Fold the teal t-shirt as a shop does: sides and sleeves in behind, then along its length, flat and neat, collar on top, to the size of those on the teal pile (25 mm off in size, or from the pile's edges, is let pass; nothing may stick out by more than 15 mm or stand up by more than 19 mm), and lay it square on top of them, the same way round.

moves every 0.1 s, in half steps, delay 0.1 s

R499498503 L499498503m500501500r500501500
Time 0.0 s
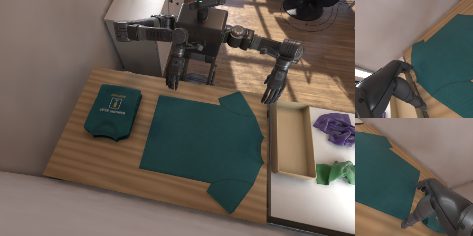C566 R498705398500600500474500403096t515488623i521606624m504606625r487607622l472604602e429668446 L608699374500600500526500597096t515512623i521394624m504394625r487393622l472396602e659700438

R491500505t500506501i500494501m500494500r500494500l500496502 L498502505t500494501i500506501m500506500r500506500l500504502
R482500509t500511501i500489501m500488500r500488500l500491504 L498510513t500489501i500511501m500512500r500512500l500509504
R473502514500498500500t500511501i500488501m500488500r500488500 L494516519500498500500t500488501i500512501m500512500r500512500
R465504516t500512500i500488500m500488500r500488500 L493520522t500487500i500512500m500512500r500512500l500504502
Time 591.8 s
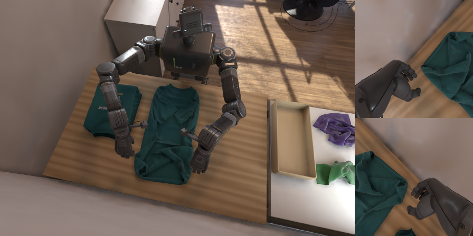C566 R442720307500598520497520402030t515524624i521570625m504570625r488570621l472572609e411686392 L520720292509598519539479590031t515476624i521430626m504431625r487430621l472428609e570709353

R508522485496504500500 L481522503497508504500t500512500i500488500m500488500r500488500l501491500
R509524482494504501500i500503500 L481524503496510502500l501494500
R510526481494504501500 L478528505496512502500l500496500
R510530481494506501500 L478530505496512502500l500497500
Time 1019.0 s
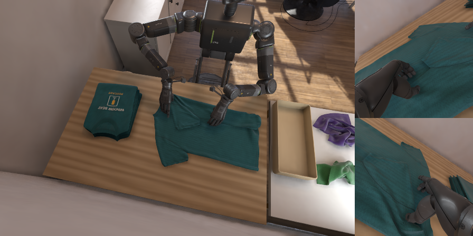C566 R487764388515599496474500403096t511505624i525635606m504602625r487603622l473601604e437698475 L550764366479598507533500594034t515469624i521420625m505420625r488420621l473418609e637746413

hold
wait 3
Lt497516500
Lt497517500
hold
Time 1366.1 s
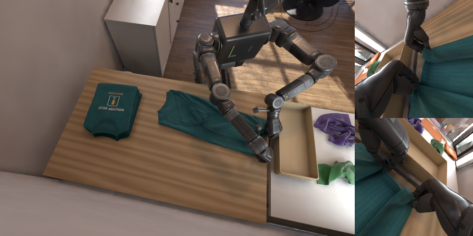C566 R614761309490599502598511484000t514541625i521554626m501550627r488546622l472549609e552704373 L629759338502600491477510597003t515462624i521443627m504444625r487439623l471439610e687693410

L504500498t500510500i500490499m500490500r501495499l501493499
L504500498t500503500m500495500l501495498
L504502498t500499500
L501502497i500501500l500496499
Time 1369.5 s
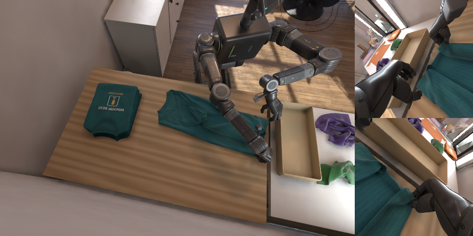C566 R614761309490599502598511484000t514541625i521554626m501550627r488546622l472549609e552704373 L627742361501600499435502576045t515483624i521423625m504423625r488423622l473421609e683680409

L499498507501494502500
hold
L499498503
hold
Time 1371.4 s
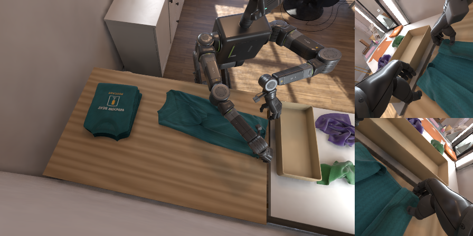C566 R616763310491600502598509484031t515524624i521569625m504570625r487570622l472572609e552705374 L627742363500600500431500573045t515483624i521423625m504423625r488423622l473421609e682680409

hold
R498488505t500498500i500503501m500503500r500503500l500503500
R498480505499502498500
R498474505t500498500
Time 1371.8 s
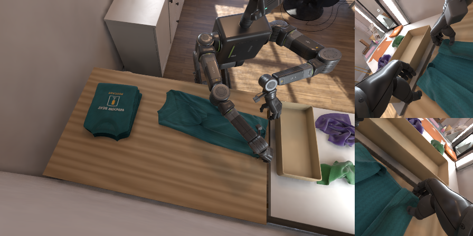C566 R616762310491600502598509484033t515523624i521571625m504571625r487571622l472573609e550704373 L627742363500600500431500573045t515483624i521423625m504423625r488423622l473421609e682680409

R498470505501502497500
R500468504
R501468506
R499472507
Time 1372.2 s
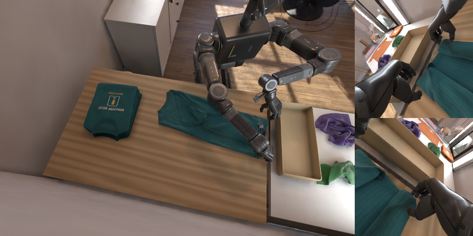C566 R616757311493600502598507483035t515522624i521572626m504572625r487573622l472575609e548703373 L627742363500600500431500573045t515483624i521423625m504423625r488423622l473421609e682680409

R498476505499502498500
hold
hold
hold
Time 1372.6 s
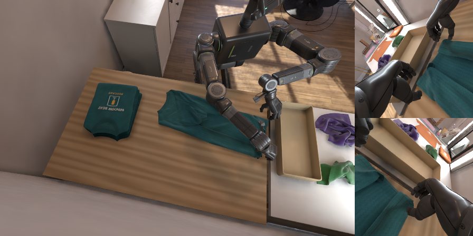C566 R616752311494600501598507482035t515522624i521572626m504572625r487573622l472575609e546701372 L627742363500600500431500573045t515483624i521423625m504423625r488423622l473421609e682680409

hold
hold
R481490508t500505500i500493500m500495500r500495500l500495500 L498498501500502500500t500494500i500505500m500505500r500506500l500505500
R464486512e450488495 L500498500500506500500t500489500i500510500m500511500r500512500l500511500
R453484514499500498500t500505500i500493500m500495500r500495500l500495500 L500498500500508500500t500488500i500511500m500512500r500512500l500512500
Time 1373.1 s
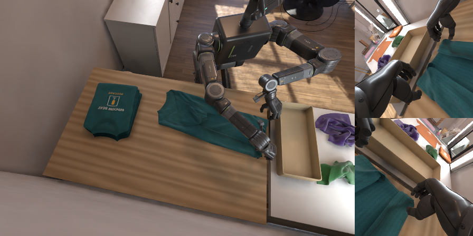C566 R614752312493600501598507482030t515524624i521569626m504570626r487570622l472572609e544700372 L627742363500600500432500574040t515481624i521426625m504426625r488426622l473423609e682681409

R457484516t500504500i500493500m500494500r500495500l500495500 L498498501500510500500t500499500i500501500m500501500r500504500l500505500
R457486516t500504500i500493500m500495500r500495500l500495500 L500498500500510500500t501491498i500504499m500502499r500503500l500504500
R457486516501502497500t500504500i500493499m500494500r500495500l500495500 L502498499500508500500t500499500i500501500m500502500
R457488516t500504500i500493499m500494500r500495500l500495500 L502500499500508500500t500497500i500503500m500504500
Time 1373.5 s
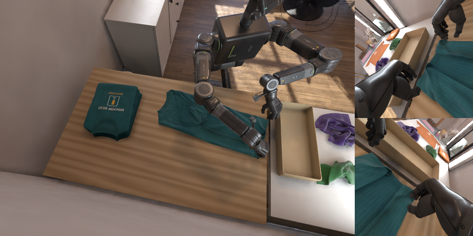C566 R604749315494600501598506482017t515529624i521560626m504563626r487564622l472566609e530698372 L627742362500600500437500578023t515471624i521433625m504433625r488434622l473433609e684681410

R454488515t500504500i500494500m500494500r500495500l500495500 L502500499498510501500i500502501m500503501
R454488515t500504500i500495500m500494500r500495500l500495500 L502500499500510500500t500495499i500501500m500501500
R455490517t500505500i500495500m500494500r500495500l500495500e452492512 L501498497500508500500t501483495i500508498m500504498
R453492518499500498500t500505500m500494500r500495500l500495500e448492514 L503498496500508500500t500499500i500501500m500501500
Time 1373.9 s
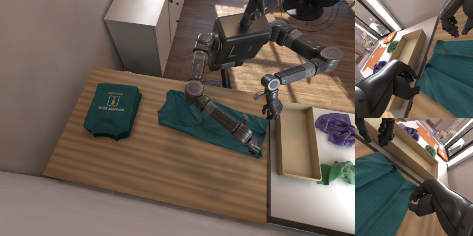C566 R594747318496600501598505481005t515534624i521553626m504556626r487558622l472560609e519698373 L627743362500600500443500582017t515468624i521436625m504436625r488436622l473434609e685681411

R453494518t500505500r500495500l500495500 L503500496498508501500t501494498i500505499m500503499
R453496518t500505500r500495500l501496500 L503500496500510500500t499509503i500497501m500498501
R452496521502502499500t500505500 L502500495500510500500i500498501
R452496525t500504499i500497499m500498499 L501500493500510500500m500498501
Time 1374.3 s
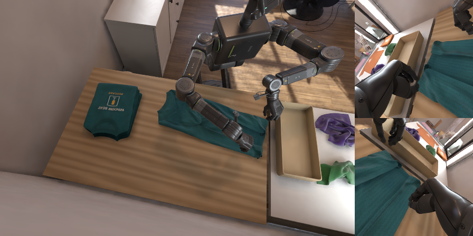C566 R583746322497600501598503480000t515539625i521551626m504551626r487551622l473554609e504697377 L627743360500600500449500586014t515467624i521438625m504437625r488436622l473434609e687681412

R452498532499502498500t501512495i500493497m500496498l500499500 L500500491500512500500
R452500541t500506498i500496499m500498499 L502502487497512499500
R451498549t500504499i500497499 L501504484498512501500
R453498557502502499500e437496540 L501504481500512500500
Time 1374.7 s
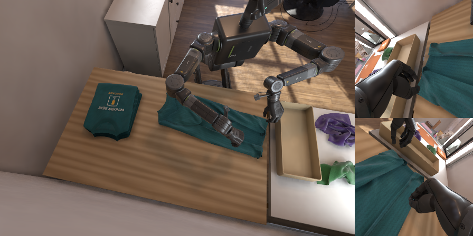C566 R573746329498600500598502479000t515541624i521551626m504549625r487551622l473553609e495697382 L627744358500600500456500590018t515469624i521437626m504436625r488436622l473434609e688682412

R453500561501502497500t501503499e436494545 L502504478500512500500
R455500565i499497499m500501500 L499506478500512500500
R458500565m500501500 L499506476498512501500
R460500566500502500500m500499500 L499506478498512501500
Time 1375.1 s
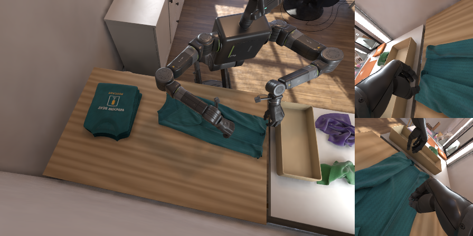C566 R563747342499600500598501478000t515541624i521551626m504550625r487551622l473553609e481697392 L627745352500600500465500594018t515469624i521437626m504436625r488436622l473434609e688683412

R461500564m500499500 L502508478500512500500
R467500561501502497500 L502508478500512500500
R470502554 L500508479498510501500e496502497
R473504551 L500508482498508501500
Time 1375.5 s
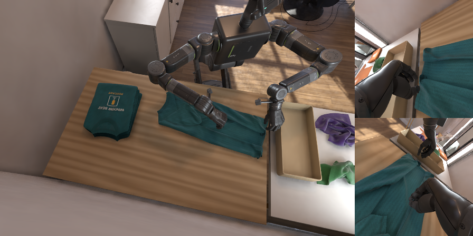C566 R555747355501600500597499477000t515541624i521551626m504549625r487551622l473553609e470697403 L627747347500600500473500596018t515469624i521437626m504436625r488436622l473434609e688686411

R475506547500502500500 L499506485500508500500
R479508545500504500500 L501508484500506500500
R479512545 L501510484500506500500
R480516544501502502500 L501510486
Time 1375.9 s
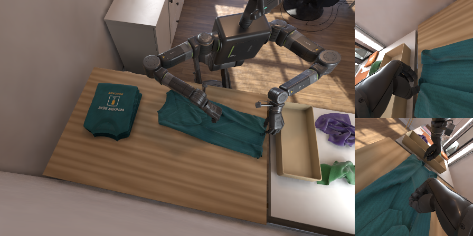C566 R550749364501600500597499475000t515541624i521551626m504549625r487551622l473553609e464698413 L626750343500600500478500598018t515469624i521437626m504436625r488436622l473434609e687686411

R482518543 L500510487498504501500
R484520542500502500500 L500512487498506501500
R486522541500504500500 L501512486500506500500
R488524541 L501512486500506500500
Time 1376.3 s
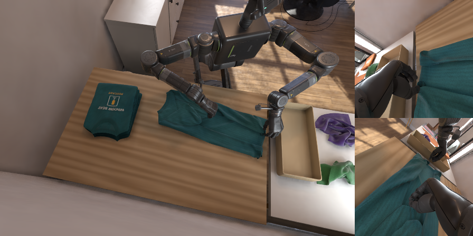C566 R545755375500600500596500473000t515541624i521551626m504549625r487551622l473553609e459698424 L626753339500600500483500598018t515469624i521437626m504436625r488436622l473434609e686689409

R492522536500502500500 L501510488500506500500
R496512522 L502506495
hold
L501498502
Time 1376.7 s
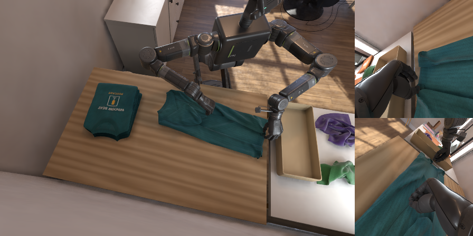C566 R544758379500600500596500472000t515541624i521551626m504549625r487551622l473553609e457698428 L626755337500600500485500599018t515469624i521437626m504436625r488436622l473434609e685691409

hold
L501498502
hold
R503498501
hold
Rt500503499i500497499
hold
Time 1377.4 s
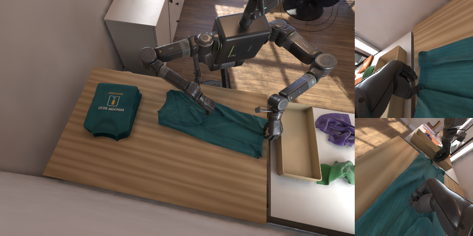C566 R544758379500600500596500472000t515541624i521551626m504549625r487551622l473553609e457698427 L626755337500600500485500599018t515469624i521437626m504436625r488436622l473434609e685691409

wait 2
R502500504t501504499 L501500502
R504502503 L501504502
R503502501 L502506499
R501504502 L502506499
R502504504 L500508500
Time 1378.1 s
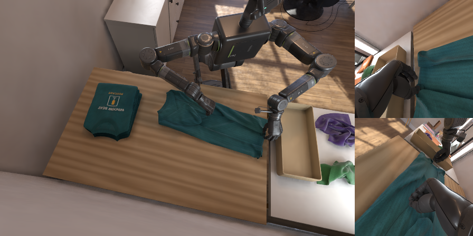C566 R544759379500600500596500472000t515541624i521551626m504549625r487551622l473553609e457698427 L626756337500600500485500599018t515469624i521437626m504436625r488436622l473434609e685691409

R502506504 L500508500
R501506502 L501510502
R503506501 L501510502
R503506501t500503499 L501512502
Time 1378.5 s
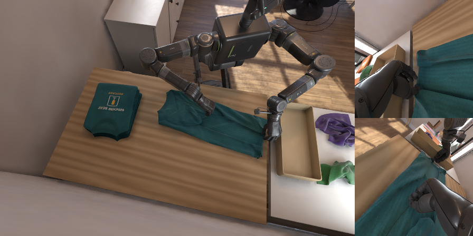C566 R544760379500600500596500472000t515541624i521551626m504549625r487551622l473553609e458699427 L626758337500600500485500599018t515469624i521437626m504436625r488436622l473434609e685693408

R501506502 L501512502
R501506502 L501510502
R501504502t501503499 L501508502
R501504502 L503508501
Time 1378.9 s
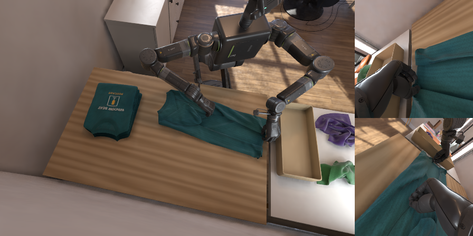C566 R544762379500600500596500472000t515541624i521551626m504549625r487551622l473553609e458699426 L626761336500600500485500599018t515469624i521437626m504436625r488436622l473434609e684694408

R501504502t502516494i499487495m501495498r500496500l500496500 L504508503e496500497
R502504504t504528486i498480491m501492496 L502506504
R502502504t505534481i497478489m501490495 L501504502
R501500502
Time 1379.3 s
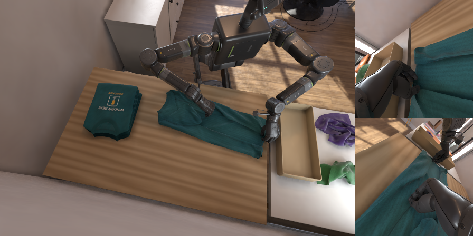C566 R544764379500600500596500472000t514544623i522549625m505548625r487547622l472549609e458699426 L626763336500600500485500599018t515469624i521437626m504436625r488436622l473434609e684695408

Rt506531483 L501500502t501501500
hold
hold
L501494502t501504500i500498500m500498500r500498500l500498500
L501488502t501505500i500497500m500497500r500497500l500497500
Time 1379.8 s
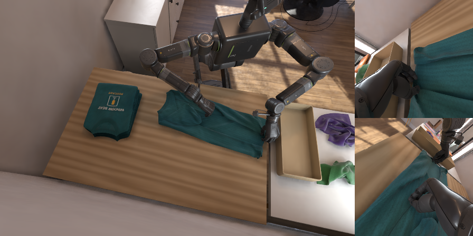C566 R544764379500600500596500472000t515545623i522549625m506548625r487547622l472549609e458699426 L626763336500600500485500599018t515469624i521436626m504436625r488436622l473434609e684695408

L501484502501500502500t501505500
L501484502503500501500t500502500
L501484502t499500500
L501484502503500501500t499499500
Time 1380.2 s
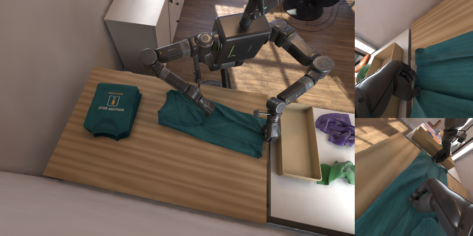C566 R544764379500600500596500472000t515545623i522549625m506548625r487547622l472549609e458699426 L626761336500600502485498599026t516474624i521434626m504434625r488433622l473431609e684694408

L502490504504500500500
L503494505504500500500t500499500
L501496506505500502500
L501498506505500502500
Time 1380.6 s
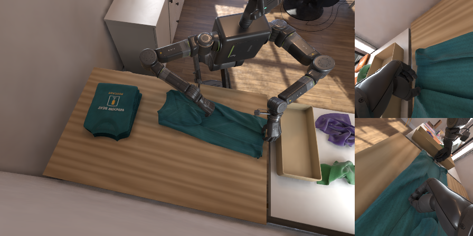C566 R544764379500600500596500472000t515545623i522549625m506548625r487547622l472549609e458699426 L626759337499600505485495599025t515473624i521434626m504434625r488433622l473431609e684693408

L502498504505500502500
L502500504
L502504504
L502508504
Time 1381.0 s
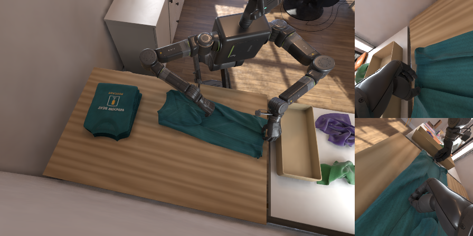C566 R544764379500600500596500472000t515545623i522549625m506548625r487547622l472549609e458699426 L626760338499600508485492599024t515473624i521434626m504433625r488433622l473431609e684693408

L501510502500500500500
L501512502
L501512502
L501508502
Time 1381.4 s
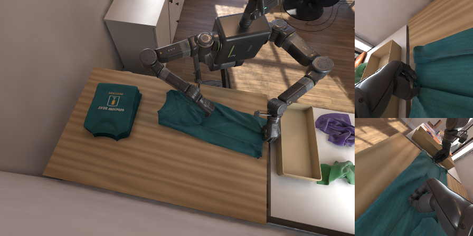C566 R544764379500600500596500472000t515545623i522549625m506548625r487547622l472549609e458699426 L626762338499600508485492599024t515473624i521434626m504433625r488433622l473431609e684695408

L501504502
hold
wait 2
L500500504t500495500i500506500m500505500r500506500l499505500
L501500506
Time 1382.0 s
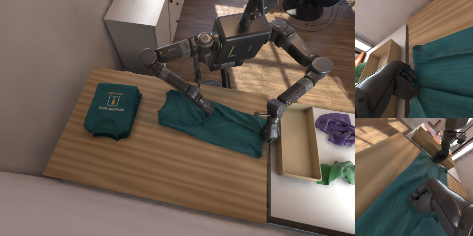C566 R544764379500600500596500472000t515545623i522549625m506548625r487547622l472549609e458699426 L626763338499600508485492599024t515473624i521434626m504434625r488433622l473431609e683695408

L501500506i500506500m500505500r500506500l500505500
L501498506t500495500i500506500m500505500r500506500l500506500
L501500506t500495500i500506500m500505500r500506500l500506500
Lt500495500i500507500m500505500r500506499l500506500
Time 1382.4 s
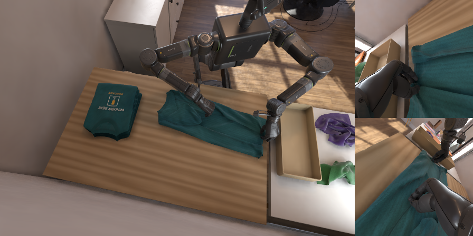C566 R544764379500600500596500472000t515545623i522549625m506548625r487547622l472549609e458699426 L626763339499600508485492599010t515467625i521442626m504441626r488442622l472440609e684695408

L501500506t500494500i500507500m500506500r500506499l500506500e500492500
Lt500494500i500507499m500506500r500506500l500506500
L501500506t500493500i500508498m500506500l500506500
L501498506t500492499m500506499r500505500l500506500
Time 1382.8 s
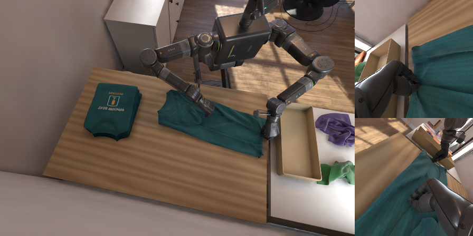C566 R544764379500600500596500472000t515545623i522549625m506548625r487547622l472549609e458699426 L626763339499600508485492599002t514464625i521448626m504447626r487449622l472446610e684694408

L502500508t501490499m500506499
Lt501488496i499506498m501504498
L501500506t503474490i498513495m501508496
Lt505463481i497518491m501512493
